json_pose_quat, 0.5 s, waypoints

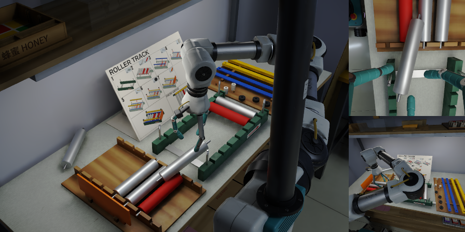R 405 -252 985, 9 -4 -100, 86 -51 10, 63, tips 0 -35 204, 24 28 201, -32 28 201. Base. Camera -163 513 1815, 51 -61 -61, -77 -64 -1
{"arm": {"position": [0.405, -0.252, 0.985], "rotation": [0.039, 0.868, 0.495, 0.031], "gripper": 0.063, "thumb": [0.000, -0.035, 0.204], "index": [0.024, 0.028, 0.201], "middle": [-0.032, 0.028, 0.201]}, "base": [0.000, 0.000, 0.000]}

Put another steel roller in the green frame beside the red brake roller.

{"arm": {"position": [0.425, -0.340, 0.966], "rotation": [0.046, 0.934, 0.354, 0.019], "gripper": 0.033, "thumb": [0.000, -0.015, 0.200], "index": [0.023, 0.013, 0.200], "middle": [-0.023, 0.014, 0.199]}}
